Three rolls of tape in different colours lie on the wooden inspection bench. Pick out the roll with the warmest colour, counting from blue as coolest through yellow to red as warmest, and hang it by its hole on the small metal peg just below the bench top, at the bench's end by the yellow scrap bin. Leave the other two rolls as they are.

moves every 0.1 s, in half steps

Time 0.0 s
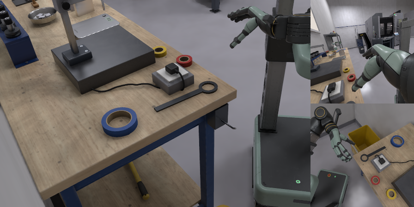C538 R548621490428561533512464592096t515488623i521606624m504606625r487607622e599611467

R499500498
Rm500498500
Ri498500500m500481499r500489501
Ri496500500m500456485r500458494
Ri495500500m502446462r502437467
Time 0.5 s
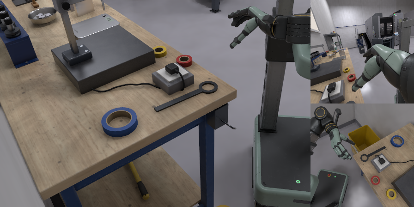C538 R548621490428561533512464592085t515488623i518605624m504570616r487574619e599611467

Rm502461457r503452448
Ri498500500m502484471r502481459
Rr501497481
Rm500499494r500499493
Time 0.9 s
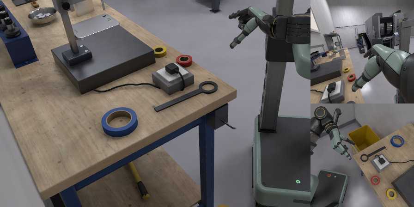C538 R548621490428561533512464592071t515488623i515605624m506543578r490540570e599611467

Ri500499500m500500495r500500495
R492506511496498497500t500503501i500496501
R482520530493498495500t500505501i500496501
R467536557486496491500i500494501
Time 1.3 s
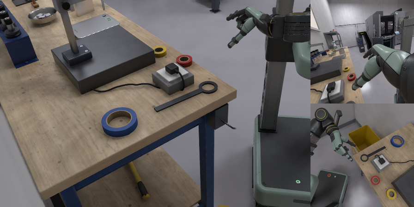C538 R546624493428563531510466594066t515492624i515601625m506543574r490540566e599611469

R454550575480494488500t500504501i500495501
R445562587475492487500i500498501
R440568591474490485500t500509502i500492502m500500499r500500499
R436574592472490486500t500501500i500499500m500500501r501500500
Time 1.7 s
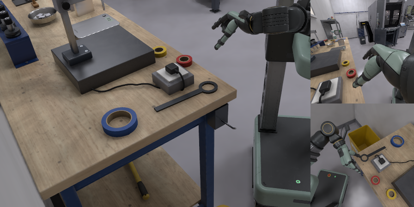C538 R536635508433572517503479598056t515498626i515594627m506543574r490540566e592614484

R434578588472490486500t499500500m500500501r500500501
R436580575474492485500t500510501i500491501m500500499r500500499
R439580560476492486500t501525501i501476501m500500497r500500497
R451568540481494490500t501530500i501471500m500500497r500500497
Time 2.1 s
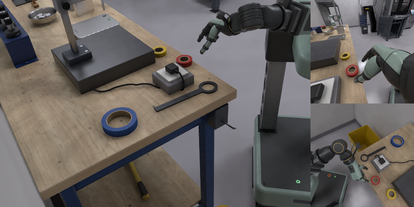C538 R525650520439579502497495600031t516514627i516577628m506543572r490540564e583619500

R462552523487496493500t500488498i500513498m500500501r500500501
R478534510494498497500t499492498i499509498
R488520502t499490498i499510498m500500502r500500502
R494510501t500497499i500503499
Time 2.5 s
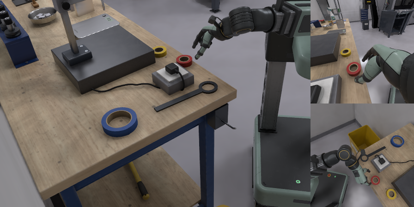C538 R521656522441581498495500600040t515509625i515584626m506543574r490540566e579622504

R497504499t500492499i500509499
Rt500490500i500510500
Rt500492500i500508500
hold
Ri500501500
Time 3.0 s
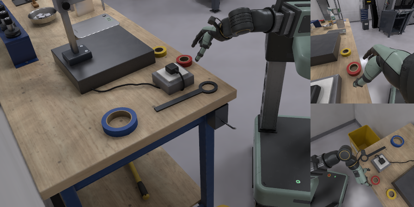C538 R521656523441581498495500600058t515497625i515597626m506543574r490540566e578623504

hold
hold
R500498496
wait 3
R481508506
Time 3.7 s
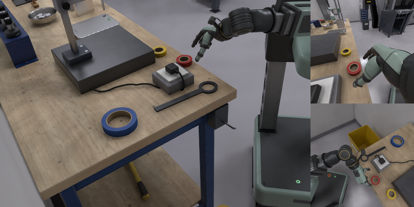C538 R521656522441581498495500600058t515497625i515597626m506543574r490540566e578623504

R462520514499500498500
R450532518
R453536514
R466536509
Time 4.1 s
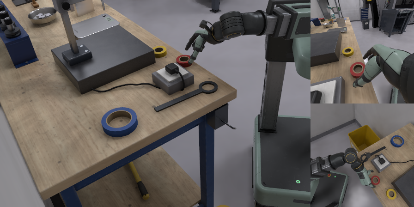C538 R514661525442581497495500600058t515497625i515597626m506543574r490540566e571626506

R477528503
R488520499
R493512499
hold
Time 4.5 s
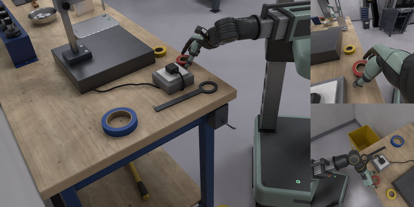C538 R511665525442581497495500600058t515497625i515597626m506543574r490540566e568629506

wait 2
Rt500501500i500499500
Rt500504500i500495500
Rt500507500i500492500
Rt500509500i500490500
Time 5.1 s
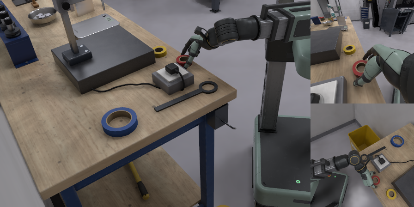C538 R511666526442581497495500600051t515501625i515591626m506543574r490540566e568630506

Rt500510500i500490500
Rt500510500i500490500
Rt500509500i500496500
Rt500500499i500498500
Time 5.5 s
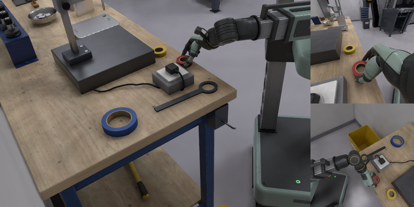C538 R511666526442581497495500600037t515511625i515583626m506543574r490540566e568630506

Rt501507499i501490499m500500498r500500498
Rt501515499i501481498m500500497r500500497
R499496498t501519498i501480497m500500497r500500497
R501482497t501522497i502479496m500500497r500500497
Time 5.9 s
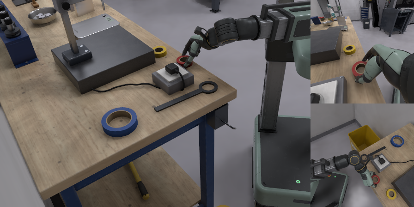C538 R511665525442581497495500600036t515510624i515580625m506543571r490540563e568630506

R503466496t501523497m500500497r500500497
R508448493m500500497r500500497
R512436493t501522497m500500497r500500497
R516438491
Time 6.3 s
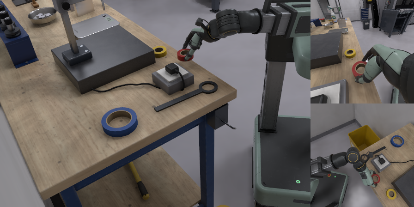C538 R512656525442581497495500600036t515511624i515580625m506543567r490540559e569623506

R516448491m500500497r500501498
R510468493
hold
R501496497m500501498r500501499
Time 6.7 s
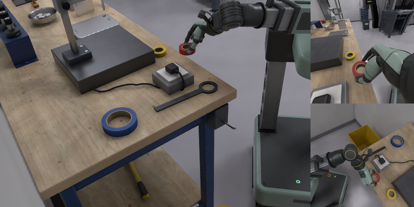C538 R514651524442581497495500600036t515511624i515580625m506544563r490542557e571618505

hold
hold
R508496485506494499500r499501499
R515494469514488497500
R527490449525482496500
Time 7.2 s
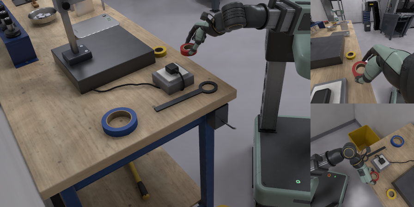C538 R515651521443582499491495599036t515511624i515580625m506544563r489543556e572618503

R532490437530478493500
R537488430536474492500
R540488426536472492500
R541488425538472491500
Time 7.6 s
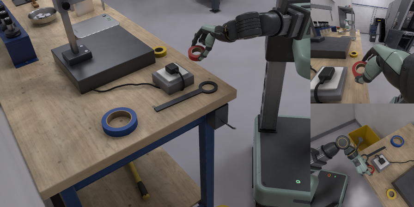C538 R522649509446584508475475594036t515511624i515580625m506544563r489543556e580620493

R540488424536472492500
R540490424535472490500
R541492425535472490500
R541494425538472491500
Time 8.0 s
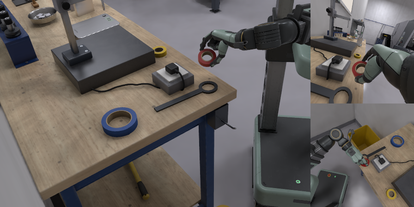C538 R530647497448584518458457580036t515511624i515580625m506544563r489543556e589623483

R541494425538472491500
R541494425536472492500
R541494425535474490500
R541496425535474490500
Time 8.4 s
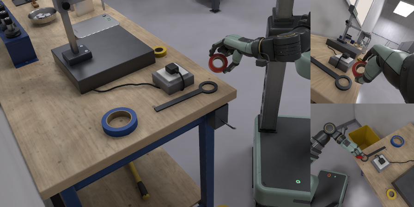C538 R538646484449581529444443560036t515511624i515580625m506544563r489543556e597625474

R541498425538472491500
R541500425538472491500
R544500426536472492500
R544504426535472490500
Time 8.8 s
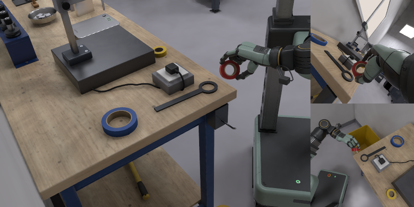C538 R545646471447575539433435535036t515511624i515580625m506544563r489543556e606628466

R545508428535472490500
R543516429537472489500
R543526431537472489500
R539538438537472489500
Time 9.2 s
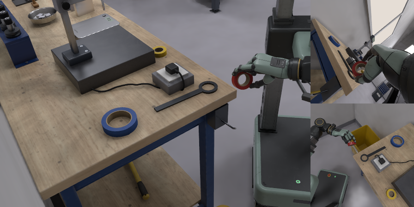C538 R553649459444569546425434507036t515511624i515580625m506544563r489543556e614632459

R538550443535472490500
R532560451535472490500
R527568458536472492500
R523574467535472490500
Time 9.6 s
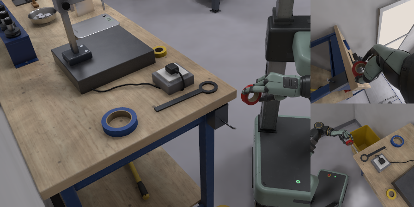C538 R559659451439560551423439480036t515511624i515580625m506544563r489543556e621641456

R520578473535472490500
R516576480534474491500
R512570484531478490500
R508556489521484493500
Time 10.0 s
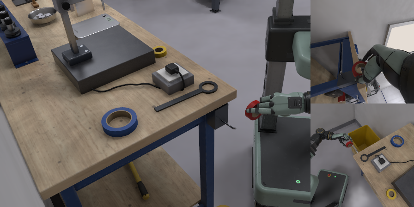C538 R561672448434552554425450457036t515511624i515580625m506544563r489543556e625652458

R505542493513490495500t503522497m500501500
R503528496
R501518497
hold
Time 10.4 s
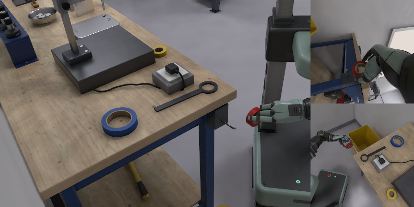C538 R562677447433551554426453453037t516510624i515579625m506545563r489543556e625657458

R499504498499500498500
Rt500522497
hold
hold
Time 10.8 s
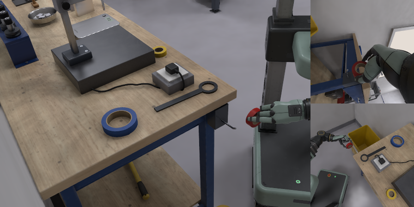C538 R562678447433552554426453453037t516511624i515579625m506545563r489543556e625657458

R486516496502500499500
R474536494504500498500
R458558489505498497500
R451566490505498497500
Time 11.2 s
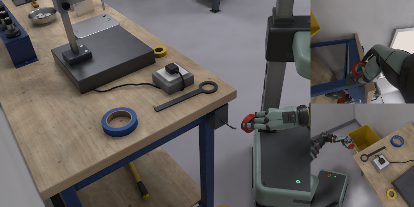C538 R557684446433551554425455451037t516511624i515579625m506545563r489543556e622661457

R448562501504498498500
R450552516
R455532531
R464518538
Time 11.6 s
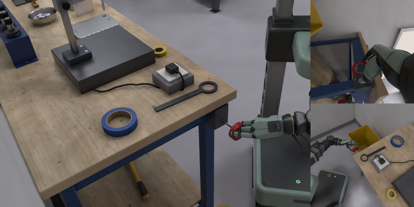C538 R548693449433551555425456450037t516511624i515579625m506545563r489543556e615668457

R472510540
R476508540
R475512538
R476516536
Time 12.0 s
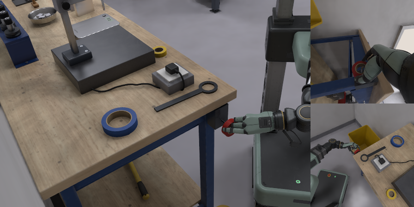C538 R544695456433551555425456450037t516511624i515579625m506545563r489543556e611670463

R479518529
R486516524
R491512516
R492508511
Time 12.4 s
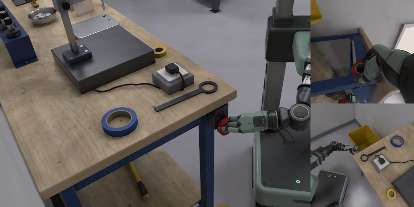C538 R541698460433551555425456450037t516511624i515579625m506545563r489543556e609672467

hold
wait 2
Rt500517498i501484498
Rt500506500i500495500
Rt500499500i500501500
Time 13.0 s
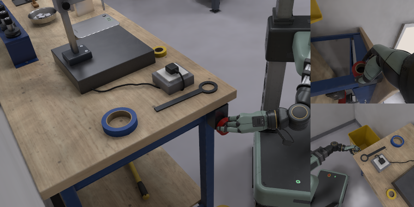C538 R541698461433551555425456450038t515510624i515581625m506545563r489543556e608672468

hold
Rt500499500
Ri500501500
Rt500498500i500503500
Rt500494500i500508500m500499503r500499503
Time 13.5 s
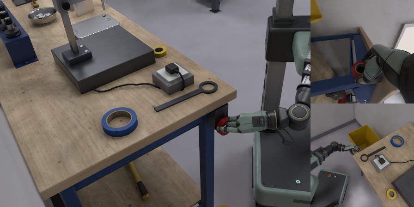C538 R541698461433551555425456450041t515508624i515583625m506545563r489543556e608672468

Rt500492500i500510500m500498507r500499505
Rt500493500i500508500m500498507r501499505
Rt500497500m500500506r501499505
Rm500500504r500499505
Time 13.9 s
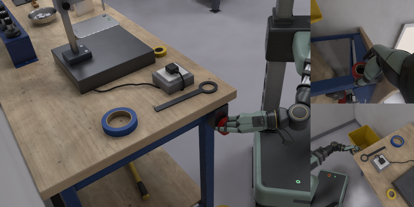C538 R541698461433551555425456450054t515499624i515593625m506543571r490541562e608672468

R502498499m500500503r500499504
R510492490m500500502
R524482480
R540472465
